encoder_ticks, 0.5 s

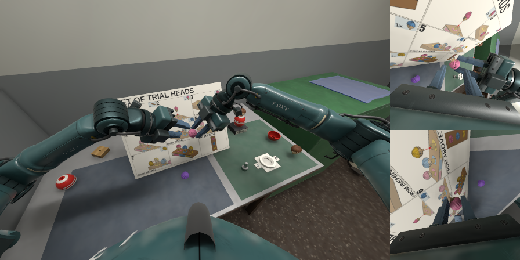R joints 78 30 -71 100 -89 73 124, 469 4 158, 6 53 -84, -83 -44 -34, 28. L joints 54 46 -50 132 -122 67 -89, 438 55 185, 50 -61 -61, 6 -68 73, 42. Torso joints 317. Base. Camera 113 2 473, 75 2 -66, 2 -100 0
2937,2390,1240,3182,1035,2879,3457,28,2664,2568,1481,3545,665,2807,1032,42,317,0,0,2048

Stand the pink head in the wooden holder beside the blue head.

2934,2392,1242,3183,1036,2874,3454,22,2655,2549,1465,3538,628,2804,1044,42,317,0,0,2048
